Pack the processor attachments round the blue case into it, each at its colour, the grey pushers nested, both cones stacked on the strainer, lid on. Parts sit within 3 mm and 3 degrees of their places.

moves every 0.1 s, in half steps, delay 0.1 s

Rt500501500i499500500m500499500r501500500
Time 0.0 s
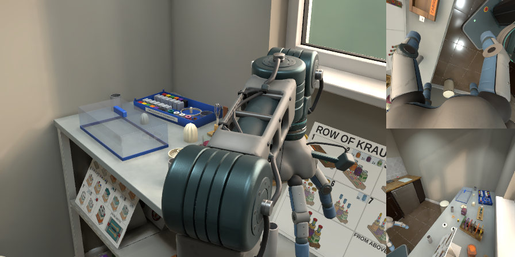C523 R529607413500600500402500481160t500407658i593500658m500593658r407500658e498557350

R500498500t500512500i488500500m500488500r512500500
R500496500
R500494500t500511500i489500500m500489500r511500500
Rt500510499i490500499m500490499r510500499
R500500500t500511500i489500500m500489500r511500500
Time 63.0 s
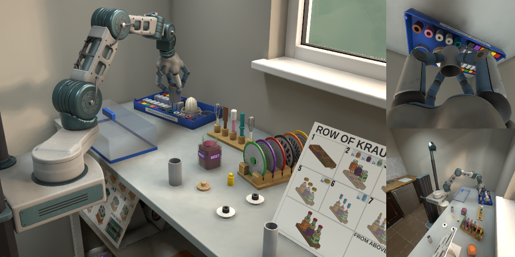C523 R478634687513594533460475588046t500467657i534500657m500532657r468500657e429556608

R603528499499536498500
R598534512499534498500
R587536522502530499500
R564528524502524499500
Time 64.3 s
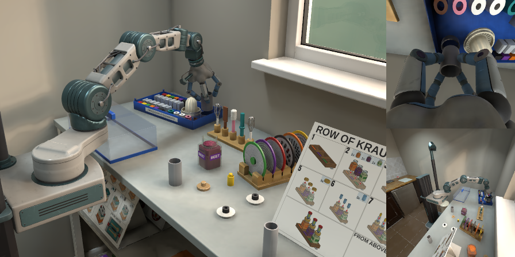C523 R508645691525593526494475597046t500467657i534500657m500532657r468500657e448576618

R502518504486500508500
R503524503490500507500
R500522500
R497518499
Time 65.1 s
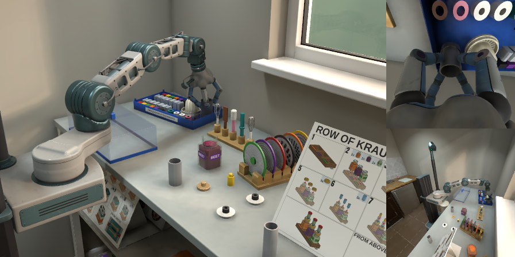C523 R508653691521596520495481598046t500467657i533500657m500532657r468500657e452586621

R500504500
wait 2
R500500500t500504499i495500499m500495499r505500499
Rt500501500i498500500m500498500r502500500
Rt500499500i501500500m500501500r499500500
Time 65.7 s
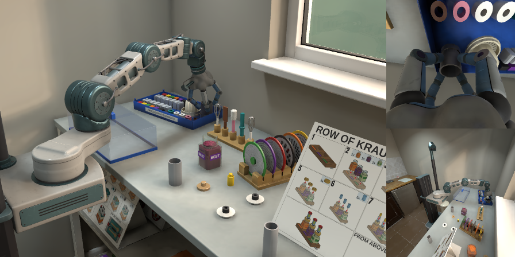C523 R508654691521596520495480598048t500466658i534500658m500533657r467500657e452586621

Rt500497500i503500500m500503500r497500500
Rt500495500i505500500m500505500r495500500
hold
Rm500504500r496500500
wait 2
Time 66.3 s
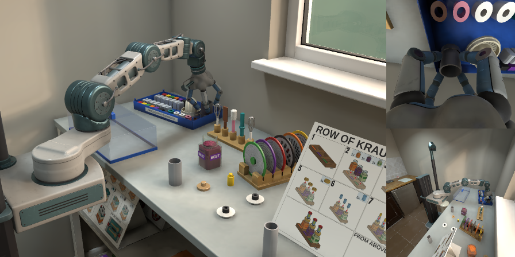C523 R508654691521596520495481598059t500461658i539500658m500539657r461500657e452586621

Rm500501500
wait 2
R500488500t500501500i499500500m500499500r501500500
R500476500
R500462500
R500454496502500499500
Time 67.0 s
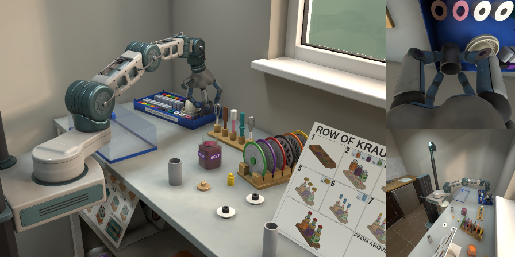C523 R508652692521596520495480598058t500462658i539500658m500539657r462500657e452586621

R495440480501504502500
R490430458501506506500e484440474
R484432432500510509500e477422460
R478442413499514512500e475410441
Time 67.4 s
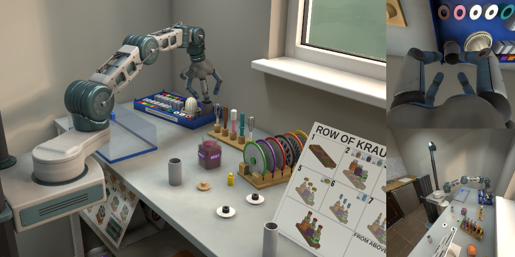C523 R507640687520596521497479598057t500462658i538500658m500538657r462500657e450577617

R474454400498516514500e475418437
R475464393497516517500e478430433
R473474393497516517500
R474482391497516517500
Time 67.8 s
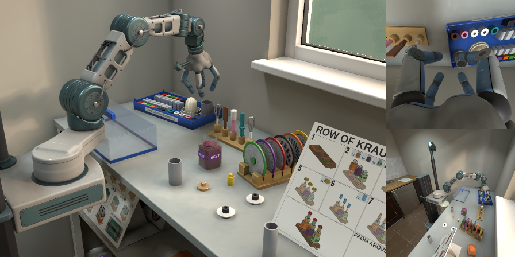C523 R502629667513597518510480598057t500462658i538500658m500538657r462500657e443559604

R475490388496516520500
R475496388496516520500
R477500387495518518500
R475502388494518516500
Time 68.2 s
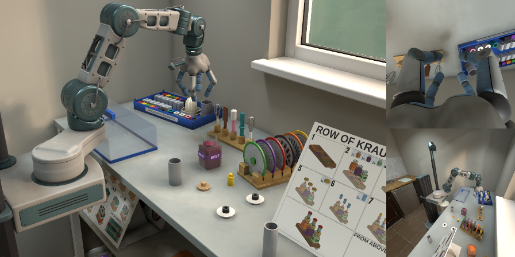C523 R496627644504599516524484596057t500462658i538500658m500538657r462500657e438549590

R475504388494516516500
R477504387494516516500
R477504387495518513500
R477504387495518513500
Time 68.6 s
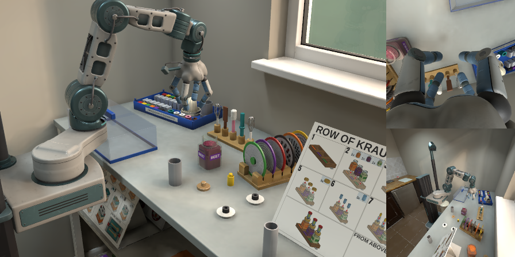C523 R491627620495599513537489592057t500462658i538500658m500538657r462500657e433544579

R477506387498518514500
R481508386498518514500
R482512385500518515500
R483516387503518516500
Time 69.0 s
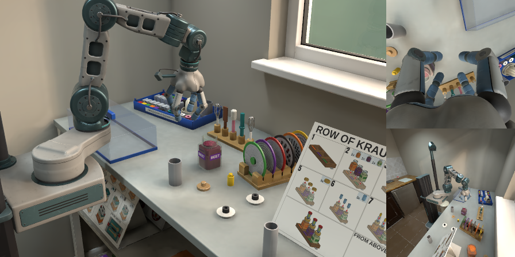C523 R485628596488598513550494586057t500462658i538500658m500538657r462500657e428541571

R486522388504520518500
R488524387507520519500
R489528390509518520500
R491530399511516519500
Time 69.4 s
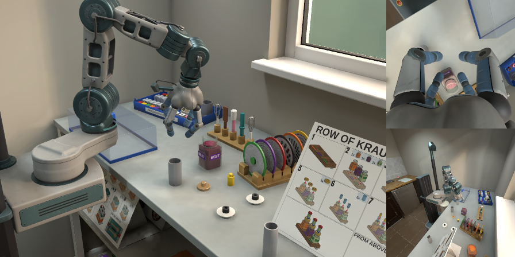C523 R482632572479596520562498578057t500462658i538500658m500538657r462500657e431541563

R495526423509512516500
R496518449505510511500e534510473
R498510472
hold
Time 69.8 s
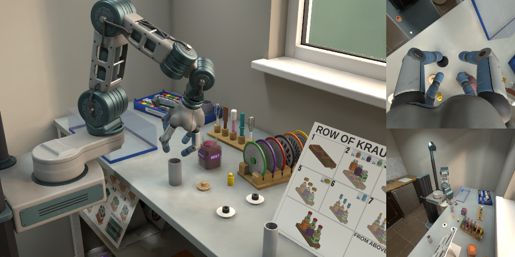C523 R480638555470591530570499572057t500462658i538500658m500538657r462500657e441542554

R501500497500500500500
hold
R500500500
hold
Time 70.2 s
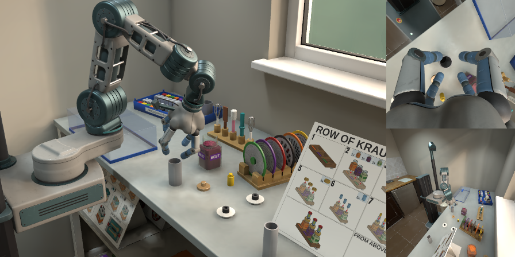C523 R480638554470591530570500571057t500462658i538500658m500538657r462500657e442543554

R499504503
R498518501
R496532500
R496540500
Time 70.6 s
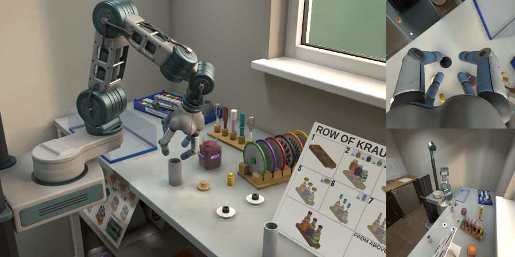C523 R480640554470591530570500571057t500462658i538500658m500538657r462500657e443543554

R498544501
R500540500
R500534500
R500518500
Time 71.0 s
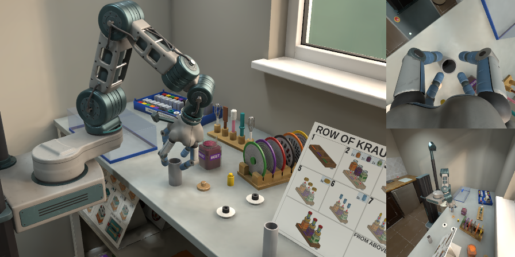C523 R479649554470591530570500571057t500462658i538500658m500538657r462500657e447544552

R500506500
hold
hold
Rt500505501i504500500m500497501r495500501
hold
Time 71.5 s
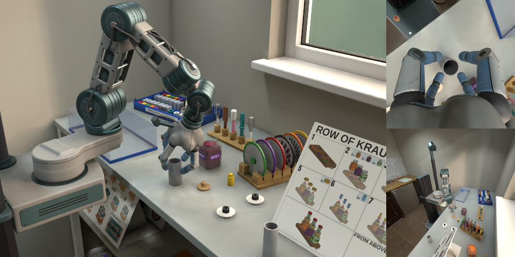C523 R479651554470591530570500571057t500462658i538500658m500538657r462500657e448545552

Rt500506500i504500500r495500500
Rt500506499i504500500m500497501r496500500
Ri504500500r496500500
Ri504500500m500497501r496500500
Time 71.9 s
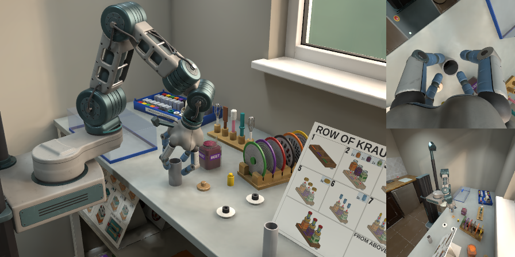C523 R479651554470591530570500571046t500469658i543500658m500535659r456500658e448545552

Ri504500500m500496500r496500500
Ri504500500m500495499r496500500
Ri504500500m500495499r496500500
Ri504500500m500495499r496500500
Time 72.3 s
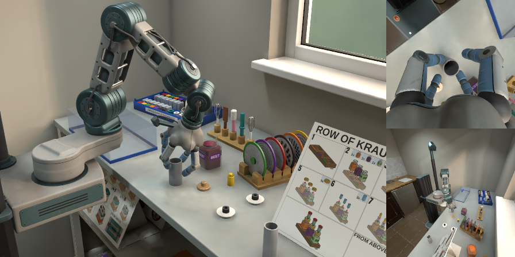C523 R479651554470591530570500571041t500471658i547500658m500531659r452500658e448545552

Rm500495499
Rt500501500m500495499
Rt500502500m500494499
Rt500504499i501500500m500494498
R500498500t500505499m500493498
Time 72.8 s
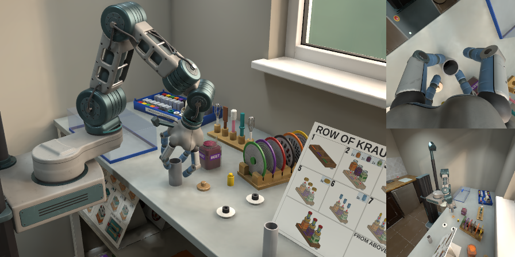C523 R479651554470591530570500571038t500470658i550500658m500527659r449500658e448545552

R500490500t500506498
R499478503
R499462516500506500500
R501450537500514500500
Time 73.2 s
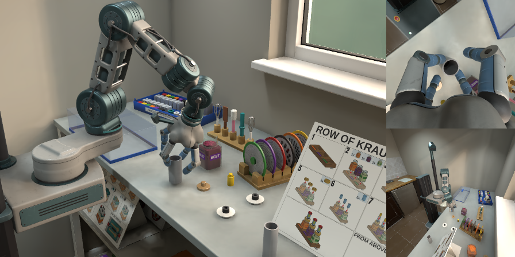C523 R479648555471591530571500571037t500472658i551500658m500528659r449500658e446544553

R502450567500524500500
R502460591500532500500
R503470607502536499500
R505478612502538499500
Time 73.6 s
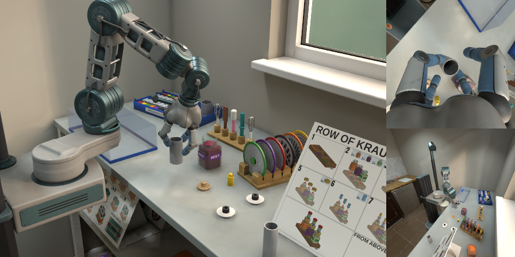C523 R480638570477591534583500556037t500472658i551500658m500528659r449500658e438542558

R508484613502538499500
R510486612504536498500
R514486612504534498500
R517488613504532498500
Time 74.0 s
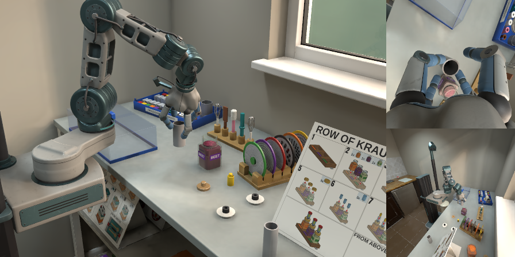C523 R482635594488591539595499532037t500472658i551500658m500528659r449500658e431541565

R519490612503532501500
R522488611503530501500
R528486610502530499500
R528486610504530498500
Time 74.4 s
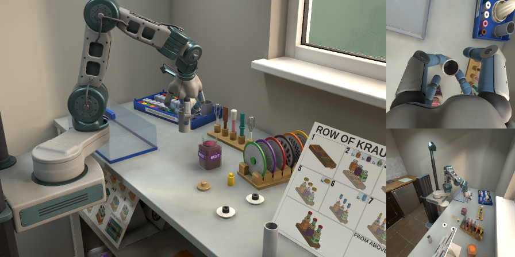C523 R487632618496591541600500509037t500472658i551500658m500528659r449500658e430542571

R529484612504528498500
R532482608502528499500
R535484609502530499500
R533484610502530499500
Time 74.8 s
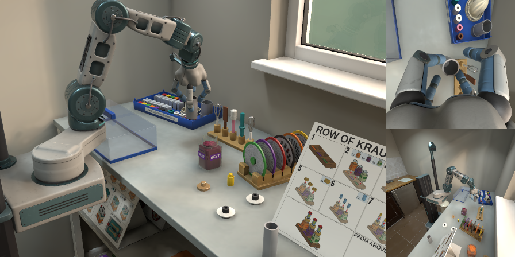C523 R494629641504591541599501488037t500472658i551500658m500528659r449500658e434545579

R531486611502530499500
R531488611501530497500
R531494611501532497500
R531498611503532497500
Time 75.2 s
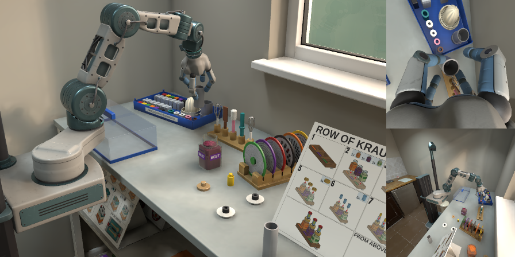C523 R501626664513591539594501467037t500472658i551500658m500528659r449500658e439550591

R530506609503530497500
R527510602501528497500
R519512579501522497500
R513510551501516497500
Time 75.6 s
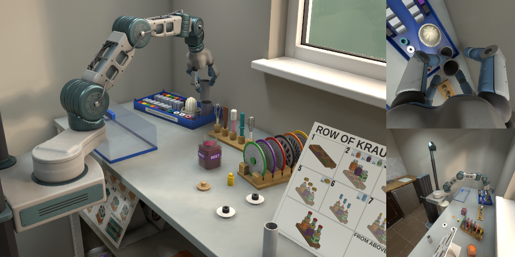C523 R507627686521591535585500448037t500472658i551500658m500528659r449500658e445562606

R506506528
R504504514
hold
R501500502502500499500
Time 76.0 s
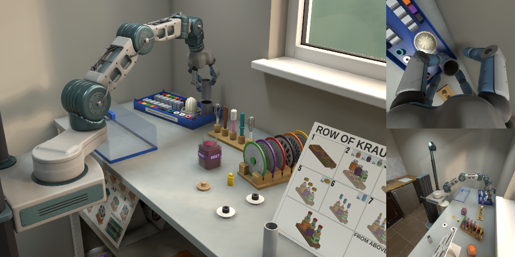C523 R508628691524591534582500443037t500472658i551500658m500528659r449500658e447569612

hold
hold
hold
R502510499499500498500
R502520499
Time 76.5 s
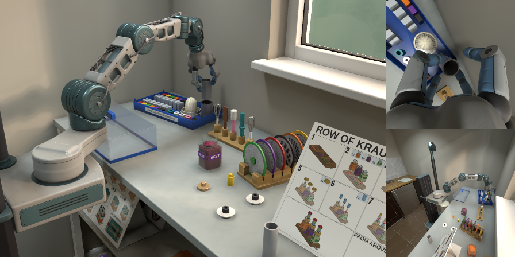C523 R508628691524591535582500443037t500472658i551500658m500528659r449500658e447569612

R500524500499500498500
R500518500
R500514500
R500514500
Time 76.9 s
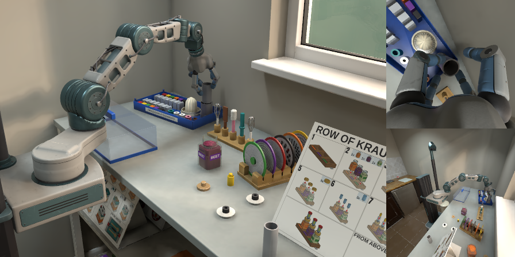C523 R508633691525591534582499443037t500472658i551500658m500528659r449500658e446569613

hold
R500502500
hold
hold
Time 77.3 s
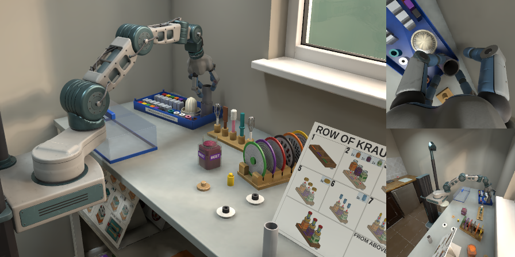C523 R508635691525591534582499443037t500472658i551500658m500528659r449500658e446569613

R500514500e495508504
R499528498
R500536500
R502536499
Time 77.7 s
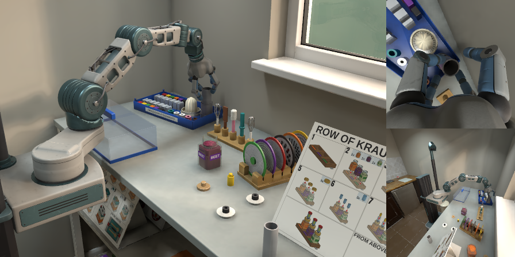C523 R508638691525591534582499443037t500472658i551500658m500528659r449500658e446571614

R501536497
R500536500
R500534500
R500530500
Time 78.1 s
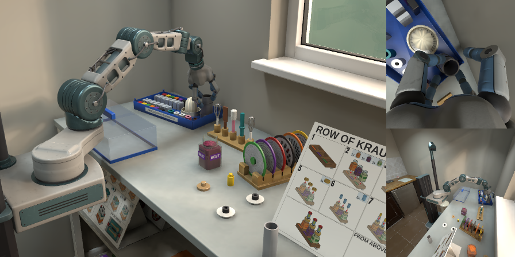C523 R508646691525591534582499443037t500472658i551500658m500528659r449500658e446573615

R499516498
hold
Rt500499500m500494498
Rm500493498
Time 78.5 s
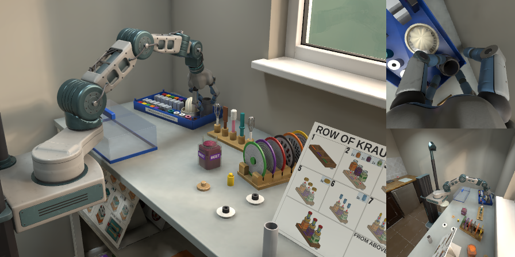C523 R508649691525590535582499443037t500472658i551500658m500528659r449500658e447573615

Rt500496499i495500500m500503500r506500500
Rt500496499m500503500
Ri495500500
R498502501t500496499i495500500m500503500r506500500
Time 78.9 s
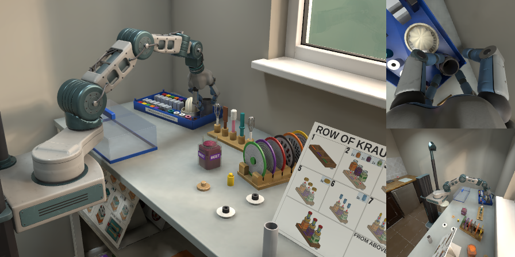C523 R508649691525590534582499443043t500467657i547500658m500529659r453500658e447573615

Rt500494500i495500499m500503499r505500499
Rt500493501i495500500
Rm500503500
Ri498500500m500505501r501500500
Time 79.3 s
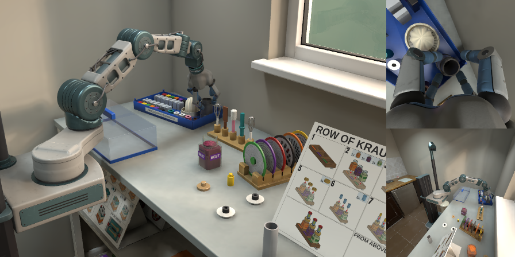C523 R508649691525591534582499443052t500461657i542500657m500532658r458500657e447574615

hold
Rm500503500
Rm500503499
hold
Rm500503499
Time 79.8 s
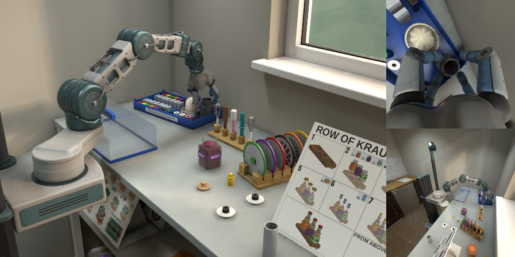C523 R508649691525591534582499443058t500459658i541500657m500536658r459500657e447574615

R500498500t500506500i495500500m500496499r505500500
R500488500
R500476500i495500500m500496500
R500464500t500503500i496500500r505500500
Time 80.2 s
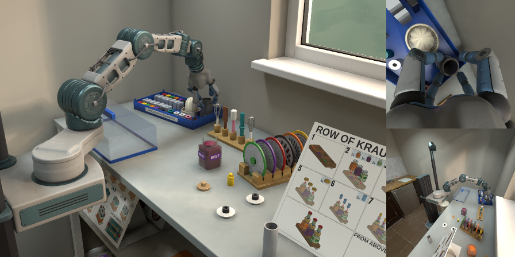C523 R508648691525591534582499443051t500464658i537500657m500535657r462500657e446573615

R501452497t500504499i495500499m500495499r505500499
R504438480498496501500t500507498i490500497m500490497r510500497
R507430457495490503500t500499500i499500500m500501500r501500500
R511434429491482504500t500498501m500503501
